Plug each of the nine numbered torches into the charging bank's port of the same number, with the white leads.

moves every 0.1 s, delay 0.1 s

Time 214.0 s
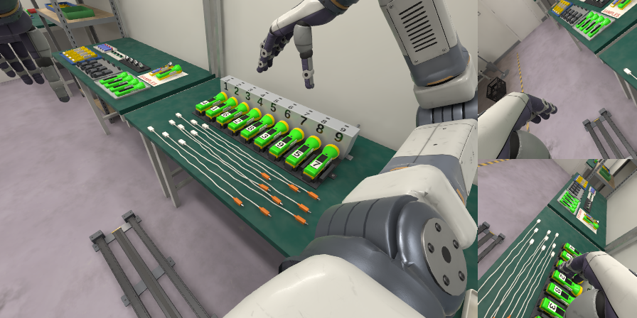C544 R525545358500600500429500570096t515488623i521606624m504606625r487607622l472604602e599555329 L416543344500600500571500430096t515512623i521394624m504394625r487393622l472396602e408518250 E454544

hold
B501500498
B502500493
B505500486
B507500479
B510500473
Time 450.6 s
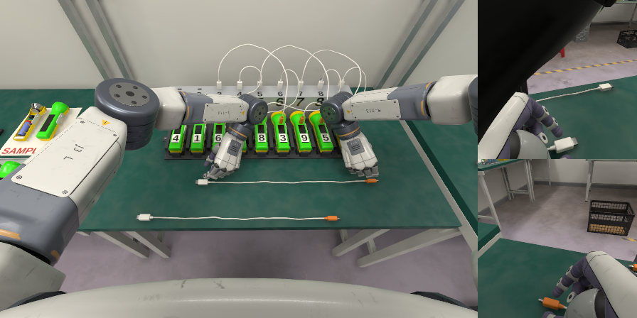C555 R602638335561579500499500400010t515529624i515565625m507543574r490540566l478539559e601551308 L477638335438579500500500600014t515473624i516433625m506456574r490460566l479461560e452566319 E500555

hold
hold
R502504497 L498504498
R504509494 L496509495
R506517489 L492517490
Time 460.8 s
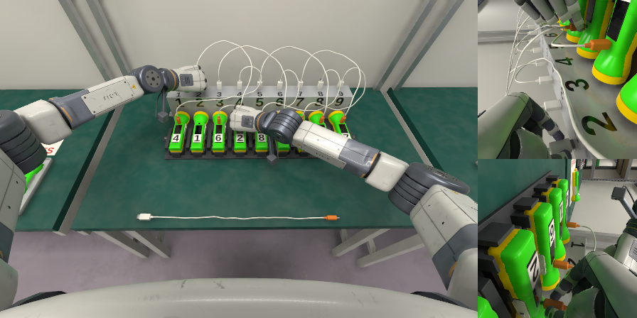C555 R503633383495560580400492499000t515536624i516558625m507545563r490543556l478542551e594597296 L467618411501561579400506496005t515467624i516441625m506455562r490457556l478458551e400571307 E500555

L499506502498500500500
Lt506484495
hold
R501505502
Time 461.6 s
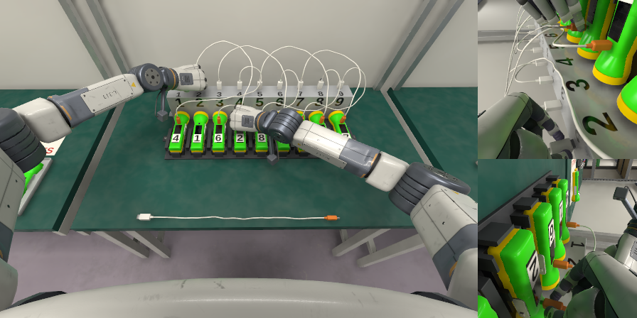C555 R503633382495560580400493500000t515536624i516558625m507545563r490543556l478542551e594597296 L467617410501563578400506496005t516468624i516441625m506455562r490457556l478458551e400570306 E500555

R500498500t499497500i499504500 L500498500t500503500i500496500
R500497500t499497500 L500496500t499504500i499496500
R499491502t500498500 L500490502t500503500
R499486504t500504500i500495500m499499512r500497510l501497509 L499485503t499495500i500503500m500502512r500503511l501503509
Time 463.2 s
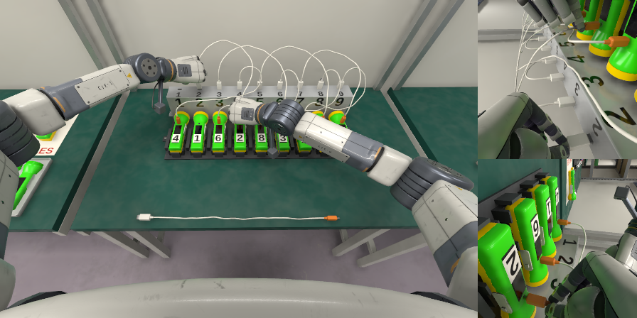C555 R503627383495561579400493500000t515540625i516554626m506544574r490540566l479539560e594594297 L467611411501563578400506496000t514461625i517446626m506457574r490460566l479461560e400566307 E500555

Rm500500497r500500497l501501497 Lt501493499i500503499
Rm500500497r500500497l501501497 Lt502493497i502509497
Rt504514494i503486494m500500497 Lt503486495i503516495m500500497r500500497l500500498
Rt504509497i502491497m500500497r500501497l500500498 Lt504481492i504521491l501500497
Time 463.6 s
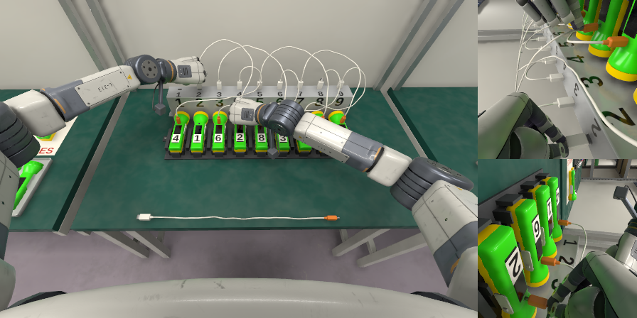C555 R503627383496561579400493500000t512542624i517549625m506544570r490540561l479540555e594595297 L467612411501562578400506496000t513458625i516446626m506457574r490460566l479461560e400567307 E500555

Rt504508497i501492497m500500497l500500498 Lm500500497r500500497
Rt504509497i502491497m501500497r500501497l500500498 L499508500m500500497r500500497l501499497
Rt504512496i502489495m501500497l500501498 Lm500500497r500500497
R499502502t504516495i502488495r500501498 Lt504482493m500500497l500500498
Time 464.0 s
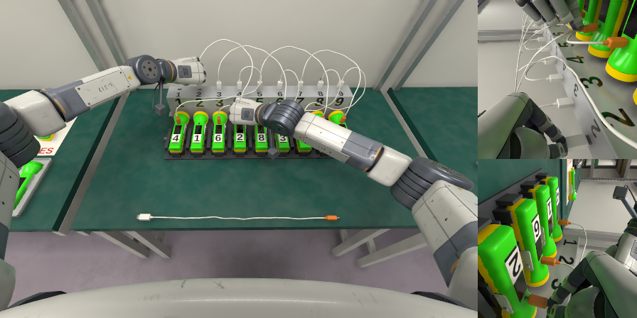C555 R503627383496561579400493500000t512540624i517548625m506544566r490541558l479540553e594595297 L467612411501562578400506496000t513458624i516448626m506457571r490460563l479461556e400567307 E500555

Rt504518495i502486494m500501498 Lm500500497r500500497l500500498
R499502502t505519494i503484493r500501499l500501499
Rt504513496i502489495r500501499 Lm500500497r500499497l500499498
Rt505510497i502491497
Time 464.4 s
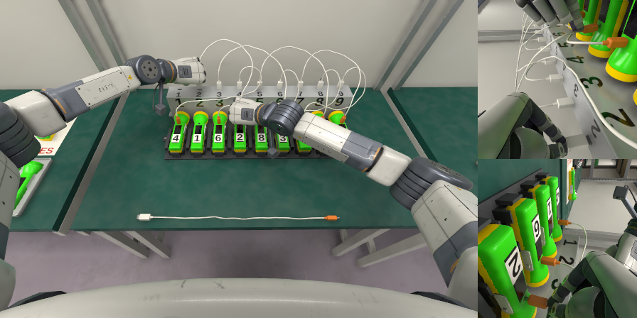C555 R503627384495561579400493500000t511542625i517549625m507545563r490542557l478541551e594595298 L467612411501562578400506496000t513457624i516448626m506457567r490460559l479460554e400567307 E500555

Lm500500497r500499498l500499498
hold
Rt504511496i501488495
Rt504509497i501491497m500500501r500500501l500500501 Lm500499499r500499499l500499499
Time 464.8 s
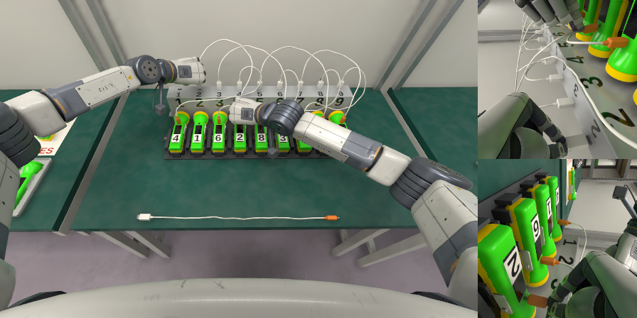C555 R503627384495560580400493500000t512542625i518550625m507545563r490543556l478542551e594595298 L467612411501562578400506496000t513457624i516448626m506457564r490459557l478459552e400567307 E500555

Rt503500499i499501500m500499505r500499502
R499501501t504492500i499511501m500499509r500499505l501498505
Rt503489500i497514500m499501507r500498508l501497507
Ri498515500m499500506
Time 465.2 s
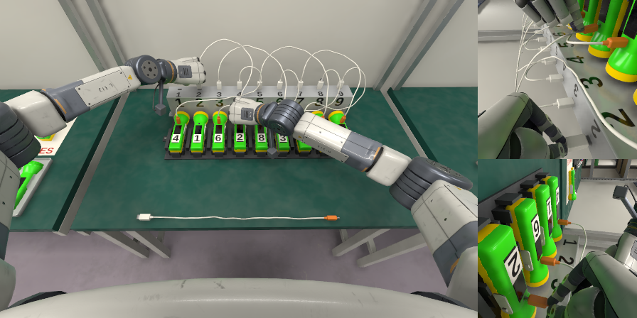C555 R503627384496561579400493500000t513539624i517551625m507544568r490542558l478541552e593595298 L467612411501562578400506496000t513457624i516448626m506456563r490458556l478458551e400567307 E500555

Ri498512499m500500502r500499505l500499504
hold
Ri500500501m500499501
R500500501i500497501
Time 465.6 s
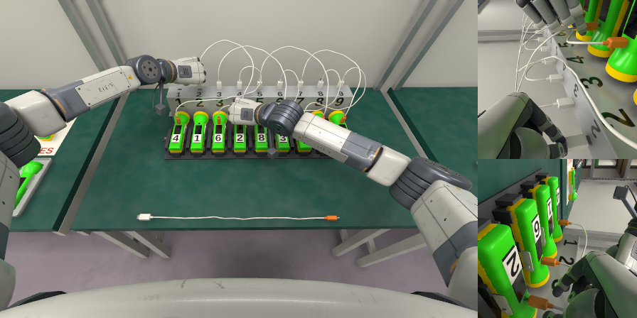C555 R503627384496561579400493500010t515530625i515567625m506544573r490540565l478539559e593595297 L467612411501562578400506496000t513457624i516448626m506456563r490458556l478458551e400567307 E500555

R500499501
R500499503
R499500505t500502500i500498500
R499501506t500506500i501494500
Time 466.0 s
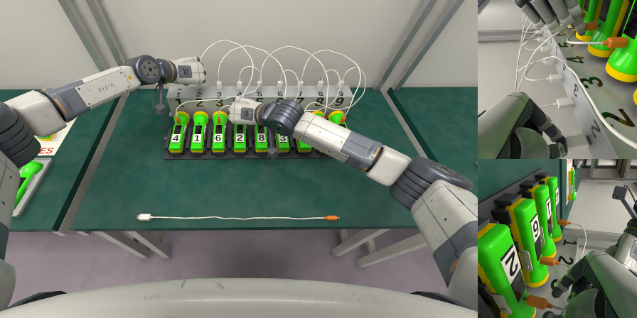C555 R503626384496561579400493500009t515530625i515564626m506543574r490540566l478539559e593595298 L467612411501562578400506496000t513457624i516448626m506456563r490458556l478458551e400567307 E500555

R498501505
Rt500505500i501494500
R499501502t500505500i500494500
Rt500505500i500494500
